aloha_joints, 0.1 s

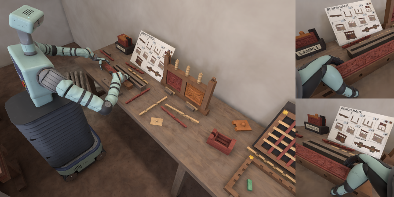R joints 39 48 -39 101 58 -56 75, 554 -145 46, 1 50 -87, 100 -1 0, 68, tips 13 0 105, 20 79 105, 6 82 105. L joints 41 47 -44 96 56 -51 74, 559 135 22, 0 -50 -87, -100 0 0, 68, tips 13 0 104, 20 -80 105, 6 -80 105. Torso joints 214. Base. Camera -32 -1125 1001, 46 52 -72, 75 -66 0
[0.719, 0.812, -0.764, 1.681, 0.977, -0.883, 1.291, 0.84, 0.013, 0.000, 0.104, 0.020, -0.080, 0.105, 0.006, -0.080, 0.105, 0.680, 0.832, -0.673, 1.757, 1.015, -0.970, 1.301, 0.84, 0.013, 0.000, 0.105, 0.020, 0.079, 0.105, 0.006, 0.082, 0.105, 0.214, 0.000, 0.000, 0.000]

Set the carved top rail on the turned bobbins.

[0.694, 0.824, -0.757, 1.723, 0.959, -0.894, 1.314, 0.83, 0.013, 0.000, 0.104, 0.020, -0.078, 0.105, 0.006, -0.078, 0.105, 0.657, 0.840, -0.669, 1.790, 0.999, -0.977, 1.321, 0.82, 0.013, 0.000, 0.105, 0.020, 0.079, 0.105, 0.005, 0.079, 0.106, 0.214, 0.000, 0.000, 0.000]
